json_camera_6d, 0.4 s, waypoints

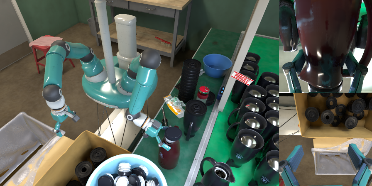R -356 170 955, 2 73 69, -43 63 -65, 96. L 159 231 930, 83 55 -10, 48 -61 63, 83. Camera 1011, -2 -72 -69
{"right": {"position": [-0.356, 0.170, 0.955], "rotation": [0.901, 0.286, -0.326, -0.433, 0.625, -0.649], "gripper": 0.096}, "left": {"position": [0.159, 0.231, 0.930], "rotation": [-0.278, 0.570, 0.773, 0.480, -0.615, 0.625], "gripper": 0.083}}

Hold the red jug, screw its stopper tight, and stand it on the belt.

{"right": {"position": [-0.356, 0.170, 0.955], "rotation": [0.901, 0.286, -0.326, -0.433, 0.625, -0.649], "gripper": 0.096}, "left": {"position": [0.158, 0.211, 0.910], "rotation": [-0.280, 0.570, 0.773, 0.479, -0.615, 0.626], "gripper": 0.073}}
